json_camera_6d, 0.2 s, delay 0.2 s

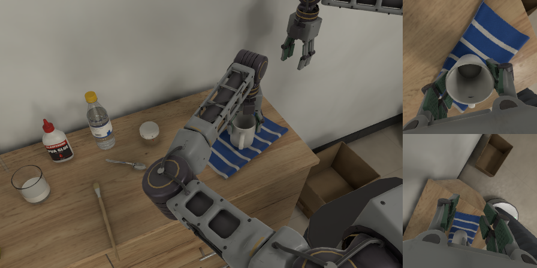R 309 -250 1088, 0 67 75, 67 55 -50, 55. L 134 -28 1056, 1 67 74, 100 -6 4, 76. Camera 1707, -1 -66 -75
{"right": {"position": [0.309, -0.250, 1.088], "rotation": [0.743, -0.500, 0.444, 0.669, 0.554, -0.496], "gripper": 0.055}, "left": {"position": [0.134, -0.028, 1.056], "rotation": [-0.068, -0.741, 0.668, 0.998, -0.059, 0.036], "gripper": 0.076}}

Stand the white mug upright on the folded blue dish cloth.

{"right": {"position": [0.309, -0.249, 1.089], "rotation": [0.744, -0.501, 0.443, 0.669, 0.553, -0.497], "gripper": 0.055}, "left": {"position": [0.133, -0.026, 1.058], "rotation": [-0.068, -0.741, 0.668, 0.998, -0.055, 0.040], "gripper": 0.060}}
